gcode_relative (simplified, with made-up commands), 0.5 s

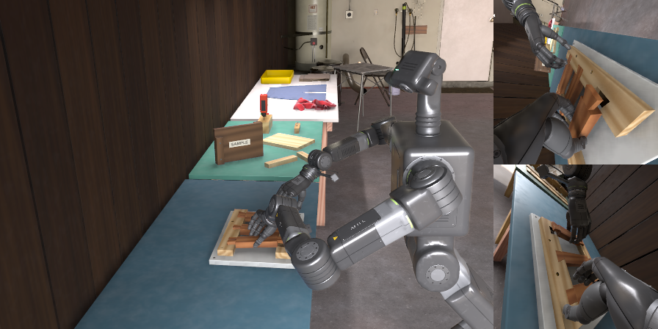R 400 -286 61, 25 5 -97, 65 73 21, 51, tips 15 14 125, 21 80 125, 4 80 125, -12 81 122, -28 83 110. L 491 -87 51, 56 -2 -83, 2 100 -1, 36, tips 15 -21 124, 20 -72 126, 4 -72 126, -13 -62 121, -28 -67 109. Base. Camera 275 1369 842, 15 -93 -34, -99 -15 -4

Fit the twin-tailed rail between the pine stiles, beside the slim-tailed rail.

T1 G91 G1 X0.0 Y0.0 Z0.0 A0.0 B0.0 C0.0 S55.8
T1 M100 (thumb) 1.2 -0.3 -0.9
T2 G91 G1 X1.7 Y-0.4 Z0.7 A-0.3 B-0.8 C-0.3 S20.7
